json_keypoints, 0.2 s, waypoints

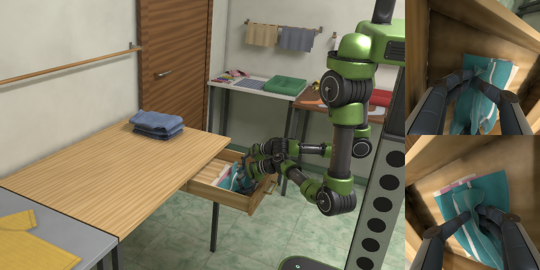R 489 -134 739, 44 0 -90, -88 20 -43, 7, tips 0 -12 144, 12 12 145, -12 12 145. L 437 43 736, 41 0 -91, 90 17 40, 0, tips 0 6 142, 12 -6 145, -12 -7 145. Base. Camera -6 1398 1631, 40 -82 -41, -89 -46 5
{"right": {"points": [436.5, -134.4, 847.4, 500.6, -137.0, 745.2, 477.2, -131.6, 733.8], "thumb": [0.0, -11.7, 143.7], "index": [11.5, 11.6, 145.4], "middle": [-11.5, 12.4, 145.5]}, "left": {"points": [387.3, 43.2, 845.3, 445.6, 44.6, 740.0, 427.6, 41.3, 731.9], "thumb": [0.0, 5.6, 142.1], "index": [11.5, -6.0, 144.7], "middle": [-11.5, -7.5, 145.1]}, "base": [0.0, 0.0, 0.000]}

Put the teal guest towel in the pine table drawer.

{"right": {"points": [439.4, -135.1, 851.7, 507.3, -140.1, 749.8, 461.5, -129.8, 731.2], "thumb": [0.0, -23.8, 145.6], "index": [11.5, 22.3, 146.8], "middle": [-11.5, 22.6, 147.0]}, "left": {"points": [387.3, 43.1, 845.5, 445.5, 44.5, 740.1, 427.5, 41.1, 732.0], "thumb": [0.0, -13.8, 130.4], "index": [11.5, 10.5, 136.1], "middle": [-11.5, 9.0, 136.5]}, "base": [-0.2, 0.0, 0.000]}
